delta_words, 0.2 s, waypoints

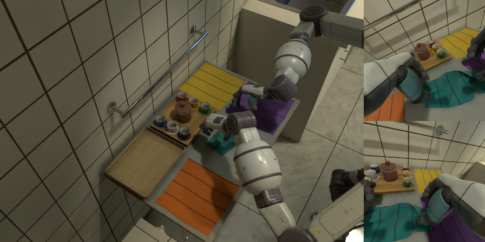R 238 1193 1024, -31 94 -14, -43 -1 90, 59, tips 21 18 153, 30 98 154, 6 98 154. L 125 1193 888, 9 99 14, 83 0 -56, 54, tips 21 -21 153, 30 -96 155, 6 -96 154. Base. Camera 1278, -2 78 63, 100 2 0

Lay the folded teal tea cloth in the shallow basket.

R left 1 down 11 near 1 tipaway 1 cw 1 tipright 2 close 1t500501500i500500500m500500500 L right 0 open 1t500500500i500500500m500500500 B500500500
